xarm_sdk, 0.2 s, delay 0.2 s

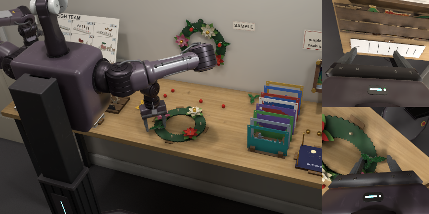R 315 -190 27, 0 0 -100, -60 80 0, 68. L 372 424 209, 0 0 -100, 0 -100 0, 110. Base. Camera -967 -913 1242, 70 38 -60, 39 -91 -11
right.set_servo_cartesian([315.5, -189.8, 26.8, -179.9, 0.1, -143.0])
right.set_gripper_position(522)
left.set_servo_cartesian([372.3, 423.9, 208.9, 179.9, 0.1, 0.0])
left.set_gripper_position(850)
base.move(0.0, 0.0, 0.0)

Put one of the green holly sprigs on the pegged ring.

right.set_servo_cartesian([315.9, -190.5, 23.0, -179.9, 0.1, -143.0])
right.set_gripper_position(518)
left.set_servo_cartesian([372.3, 423.7, 208.9, 180.0, 0.1, 0.0])
base.move(0.1, 0.0, 0.0)
